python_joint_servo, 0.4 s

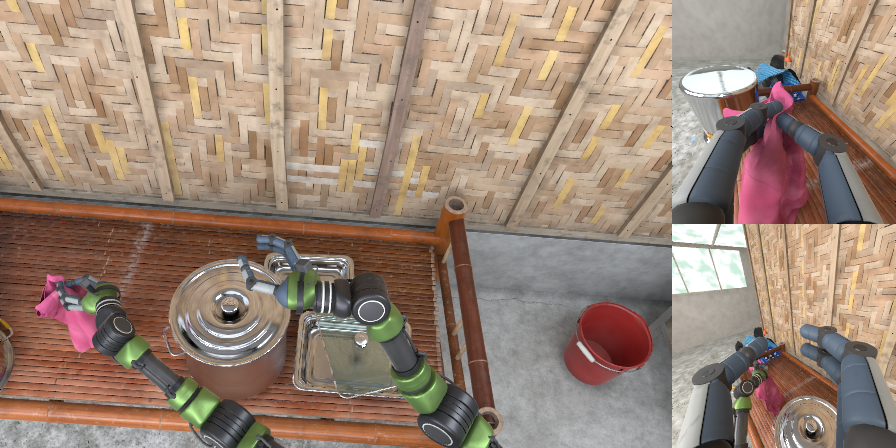R joints -59 109 36 41 -60 66, 450 496 833, 59 81 4, 81 -59 0, 35, tips 0 -27 146, 12 26 147, -12 26 146. L joints 61 77 38 49 -50 55, 580 1003 422, 40 89 -23, 91 -41 0, 0, tips 0 -1 144, 12 -10 149, -12 -16 143. Torso joints 149. Camera -176 384 1783, 60 -3 -80, 4 -100 7
right.servo_j([-1.033, 1.899, 0.629, 0.716, -1.044, 1.158])
right.gripper.move(0.035)
right.move_thumb(0.000, -0.027, 0.146)
right.move_index(0.012, 0.026, 0.147)
right.move_middle(-0.012, 0.026, 0.146)
left.servo_j([1.056, 1.351, 0.663, 0.849, -0.865, 0.963])
left.gripper.move(0.000)
left.move_thumb(0.000, -0.001, 0.144)
left.move_index(0.012, -0.010, 0.149)
left.move_middle(-0.012, -0.016, 0.143)
torso.move(0.149)

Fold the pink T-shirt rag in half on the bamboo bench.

right.move_thumb(0.000, -0.026, 0.146)
right.move_index(0.012, 0.027, 0.147)
right.move_middle(-0.012, 0.026, 0.147)
left.servo_j([0.996, 1.442, 0.543, 0.846, -0.755, 0.919])
left.move_thumb(0.000, -0.026, 0.127)
left.move_index(0.012, 0.022, 0.132)
left.move_middle(-0.012, -0.005, 0.140)
